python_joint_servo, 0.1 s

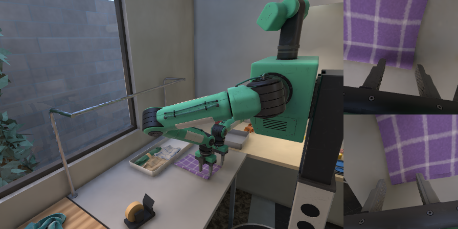R joints 37 27 -85 114 38 -90 1, 350 -46 43, 2 1 -100, 99 -11 2, 52. L joints 76 23 -127 115 54 -58 10, 367 81 43, 2 -3 -100, -99 12 -2, 52. Torso joints 794. Base. Camera -39 913 730, 56 -75 -34, -81 -58 -5
right.servo_j([0.651, 0.476, -1.477, 1.990, 0.669, -1.565, 0.013])
right.gripper.move(0.052)
left.servo_j([1.325, 0.403, -2.225, 2.005, 0.942, -1.012, 0.173])
left.gripper.move(0.052)
torso.move(0.794)
base.move(0.000, 0.000, 0.000)

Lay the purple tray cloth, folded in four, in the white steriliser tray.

right.servo_j([0.637, 0.477, -1.484, 1.974, 0.645, -1.542, 0.016])
left.servo_j([1.304, 0.396, -2.229, 1.982, 0.927, -1.003, 0.171])
